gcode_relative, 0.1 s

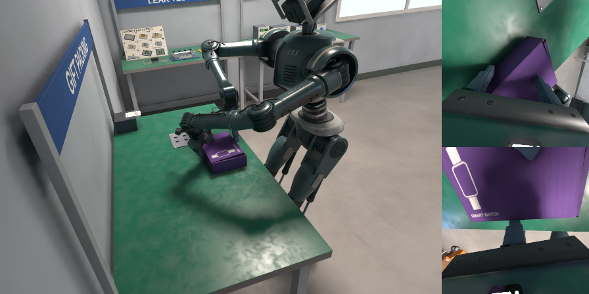R 344 6 66, -3 31 -95, 1 -95 -31, 0. L 478 -10 48, -38 -36 -86, -66 -55 52, 86. Base. Camera 717 1051 718, -23 -82 -53, -95 31 -6

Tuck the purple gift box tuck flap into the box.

T2 G91 G1 X0.0 Y0.0 Z0.0 A0.0 B0.0 C0.0 S84.3
